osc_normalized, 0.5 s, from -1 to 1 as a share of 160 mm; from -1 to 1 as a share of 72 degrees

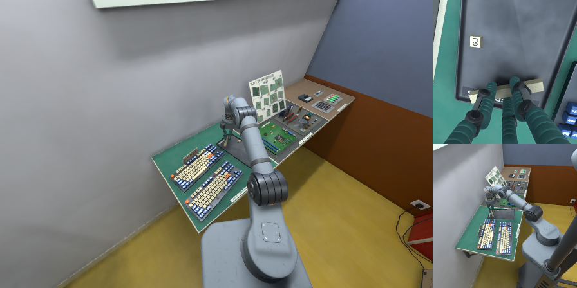R 729 -18 39, 3 -1 -100, -100 -7 -3, 25. Base. Camera 19 159 790, 66 -9 -74, -13 -99 0

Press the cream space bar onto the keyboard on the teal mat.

[-0.474, 0.147, 0.181, 0.000, 0.000, -0.054, 0.67, 0.000, 0.000, 0.000]
